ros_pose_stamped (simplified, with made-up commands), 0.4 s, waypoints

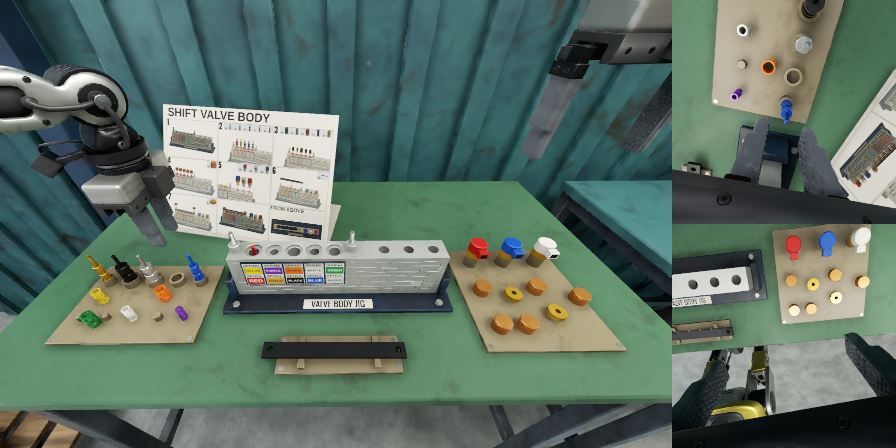R 350 -307 333, 0 0 -100, 0 -100 0, 110. L 486 231 153, 0 0 -100, 99 -13 0, 30. Base. Head -8 40. Camera 124 -12 441, 76 -10 -64, -13 -99 0
right_pose: {position: {x: 0.3502, y: -0.3073, z: 0.3327}, orientation: {x: -1.000, y: -0.001, z: 0.000, w: 0.001}}
right_gripper: {position: 0.1100}
left_pose: {position: {x: 0.4857, y: 0.2307, z: 0.1528}, orientation: {x: -0.752, y: -0.660, z: 0.002, w: 0.002}}
left_gripper: {position: 0.0296}
base: {forward: 0.0000, left: 0.0000, turn_left: 0.000}
head: {pan: -0.135, tilt: 0.696}

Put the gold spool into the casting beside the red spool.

right_pose: {position: {x: 0.3503, y: -0.3074, z: 0.3326}, orientation: {x: -1.000, y: -0.001, z: 0.001, w: 0.000}}
left_pose: {position: {x: 0.5112, y: 0.3913, z: 0.1202}, orientation: {x: -0.749, y: -0.663, z: 0.001, w: 0.001}}
